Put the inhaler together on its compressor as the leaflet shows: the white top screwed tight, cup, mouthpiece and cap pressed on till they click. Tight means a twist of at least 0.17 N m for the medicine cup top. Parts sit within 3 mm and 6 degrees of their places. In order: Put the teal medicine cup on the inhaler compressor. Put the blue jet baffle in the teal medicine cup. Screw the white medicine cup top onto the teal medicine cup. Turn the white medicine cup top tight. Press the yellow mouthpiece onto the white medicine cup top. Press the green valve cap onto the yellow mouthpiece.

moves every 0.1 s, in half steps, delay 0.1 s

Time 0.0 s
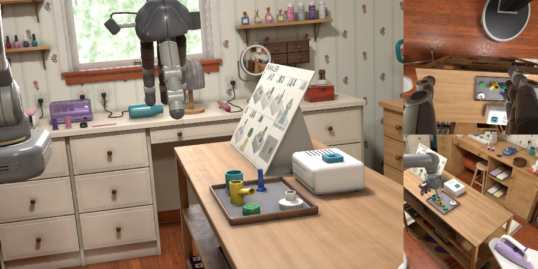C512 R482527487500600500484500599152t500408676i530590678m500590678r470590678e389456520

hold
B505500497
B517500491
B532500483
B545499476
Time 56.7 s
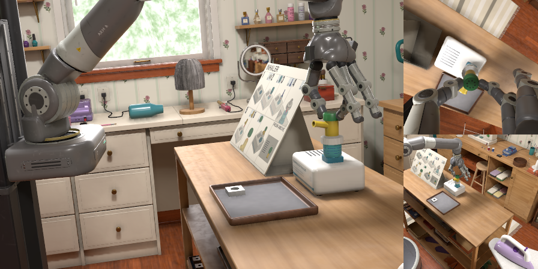C512 R569548547503600497557496418030t500473674i530599675m500526677r470599675e471466561

R502502500500500500500
R502502500500500502500
hold
hold
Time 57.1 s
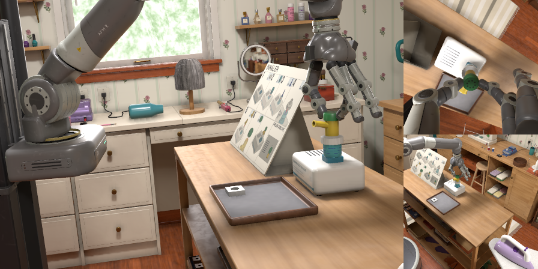C512 R569548547503600497557496418030t500473674i530599675m500526677r470599675e471466561

hold
hold
R500502500
R500498500
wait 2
R500500500t500520493m500469487
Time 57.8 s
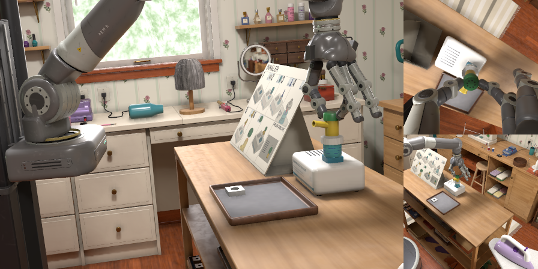C512 R569548547502600497557496418030t500473675i530599675m500527677r470599675e471466561

Rt500507498m500489497
Rt500499500m500501500
R500498500t500498500m500502500
R500486500t500497500m500502500
R500470500t500496500m500503500
R498452500t500486501i500512492m500512500r500512492
R492440500t500486501i500518488m500513500r500515491
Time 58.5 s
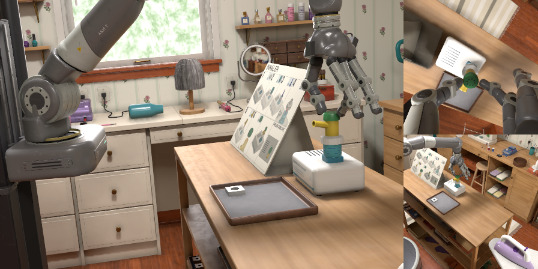C512 R569544547502600497557496418039t500468675i530600675m500531678r470600675e470465562

R482432502i500519487r500516490
R470434505i500515489r500514490
R468448505i500509493r500507494
R474466504r500505496
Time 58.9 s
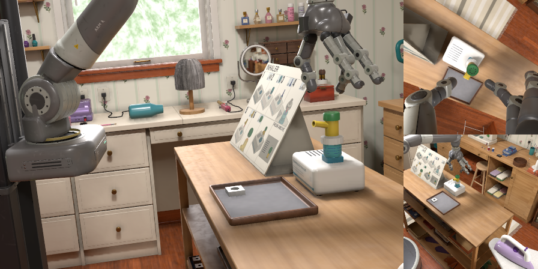C512 R566531548503600497557496418062t500456676i530619662m500542678r470617664e466461563

R486484503t500499500i500502498r500505496
R496494501i500501499
Ri500501499r500504496
Ri500503497
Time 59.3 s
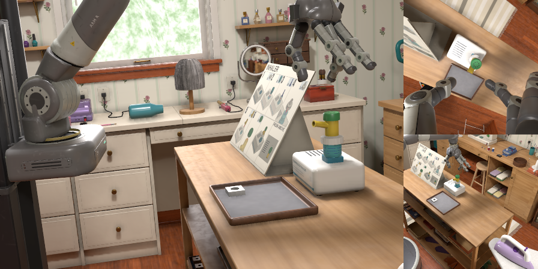C512 R562526548503600497557496418064t500455676i530622659m500543678r470623659e462458564

Rr500502498
hold
hold
hold
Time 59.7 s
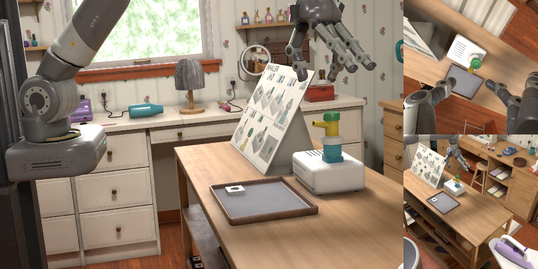C512 R562526548502600497557496418064t500455676i530622659m500543678r470624657e463458564

hold
hold
hold
hold
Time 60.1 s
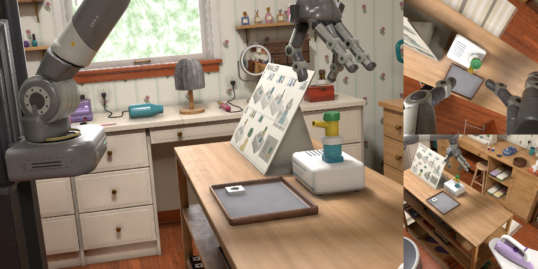C512 R562526548502600497557496418064t500455676i530622659m500543678r470625657e463458564

hold
hold
hold
hold
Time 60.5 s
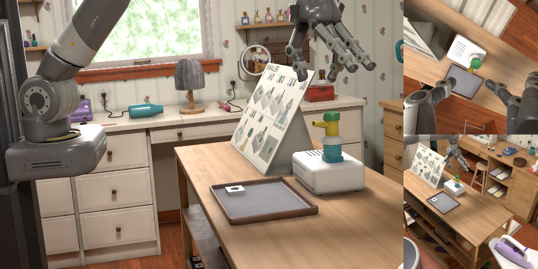C512 R562526548502600497557496418064t500455676i530622659m500543678r470625657e463458564

done
